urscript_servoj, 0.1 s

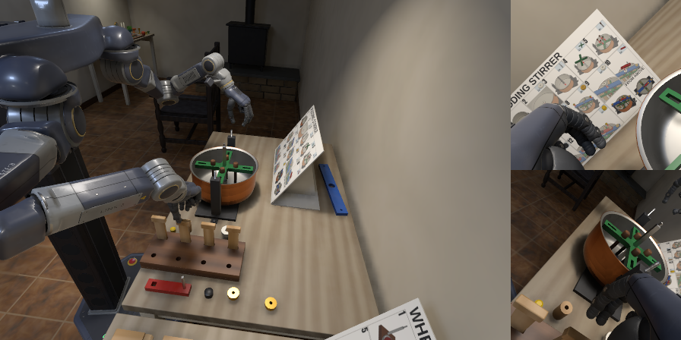R joints 80 84 -112 125 98 -46 -44, 303 -161 153, 0 0 -100, 18 98 0, 33, tips 15 23 125, 23 70 125, 7 71 125, -10 40 66, -22 39 60. L joints 70 58 -65 111 60 -85 5, 471 270 243, 0 0 -100, -94 34 0, 32, tips 15 -23 124, 24 -70 126, 6 -70 125, -10 -40 66, -21 -39 59. Torso joints 630. Base. Camera 441 -714 696, 9 81 -57, 100 -7 7
servoj([1.3886, 1.4697, -1.9474, 2.1785, 1.7131, -0.8016, -0.7706]) # right
rq_move(168) # right
set_thumb([0.015, 0.023, 0.125]) # right
set_index([0.023, 0.070, 0.125]) # right
set_middle([0.007, 0.071, 0.125]) # right
set_ring([-0.010, 0.040, 0.066]) # right
set_little([-0.022, 0.039, 0.060]) # right
servoj([1.2133, 1.0122, -1.1258, 1.9327, 1.0557, -1.4825, 0.0927]) # left
rq_move(169) # left
set_thumb([0.015, -0.023, 0.124]) # left
set_index([0.024, -0.070, 0.126]) # left
set_middle([0.006, -0.070, 0.125]) # left
set_ring([-0.010, -0.040, 0.066]) # left
set_little([-0.021, -0.039, 0.059]) # left
set_torso([0.630])
set_base([0.000, 0.000, 0.0000])

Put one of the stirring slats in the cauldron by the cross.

servoj([1.3889, 1.4504, -1.9741, 2.1669, 1.6893, -0.7905, -0.7791]) # right
rq_move(186) # right
set_thumb([0.015, 0.029, 0.125]) # right
set_index([0.023, 0.065, 0.125]) # right
set_middle([0.007, 0.066, 0.125]) # right
set_little([-0.021, 0.039, 0.059]) # right
set_base([0.000, 0.000, 0.0001])
